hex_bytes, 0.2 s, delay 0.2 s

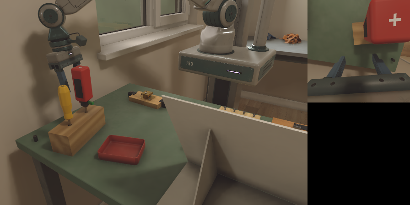R -276 281 703, 14 99 -5, -32 0 -95, 66. Base. Camera 426, 0 45 90, 100 1 0

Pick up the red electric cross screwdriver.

82C8847D581579A8016FB800800800
